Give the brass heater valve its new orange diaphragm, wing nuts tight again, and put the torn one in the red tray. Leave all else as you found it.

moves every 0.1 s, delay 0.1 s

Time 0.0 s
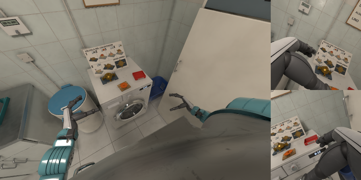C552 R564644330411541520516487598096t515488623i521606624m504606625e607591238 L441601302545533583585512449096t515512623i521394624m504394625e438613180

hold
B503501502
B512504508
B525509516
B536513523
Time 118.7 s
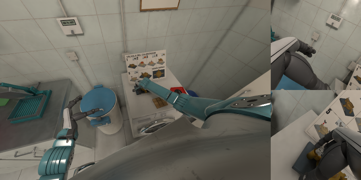C552 R506667379499600504473495596055t516499624i517594626m506544574e561601301 L441601302545533583585512449096t515512623i521394624m504394625e438613181

R511500505
R512500502
R512500499i498501499
R511500496
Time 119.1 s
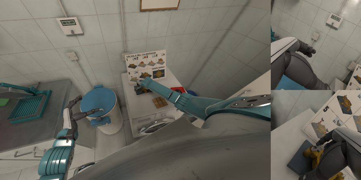C552 R510667379499600505473495596058t515499624i517600624m506544574e564601301 L441601302545533583585512449096t515512623i521394624m504394625e438613180

R510501495i497497500
R507501493i497496501
R505501491i498494501
R503501490i499493502
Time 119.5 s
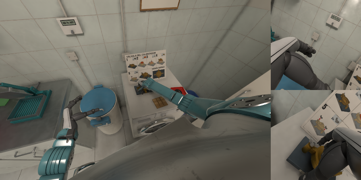C552 R512667377499600505473495596058t515499624i514600624m506544574e567602299 L441601302545533583585512449096t515512623i521394624m504394625e438613180

R501501490i500492502
R497501490i500492502
R494501491i501492501
R492501493i502492501
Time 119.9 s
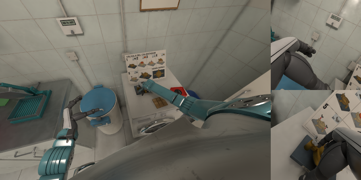C552 R512667373499600505474495596055t515499624i513595625m506544574e568603296 L441601302545533583585512449096t515512623i521394624m504394625e438613180

R491501495
R489501498
R489501500i502499500
R490500503
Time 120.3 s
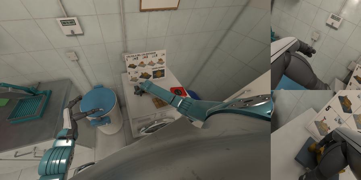C552 R508667373499600505474495596052t515499624i514589626m506544574e566604296 L441601302545533583585512449096t515512623i521394624m504394625e438613181

R491500505i503502500
R493500507i502504500
R495500509i502505500
R498500510i501506500
